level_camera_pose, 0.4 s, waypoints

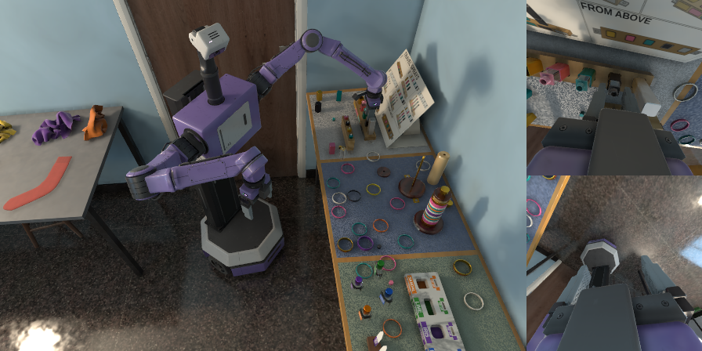R -98 950 670, 0 100 0, -59 0 -81, 94. L 420 1173 1326, 0 100 2, 2 2 -100, 31. Base. Camera 1263, -7 77 64, 100 9 0
R475737417500600500441500419094 L605793582500600502502502400031 B500500500

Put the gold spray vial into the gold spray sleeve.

L598776573500600502490502401037
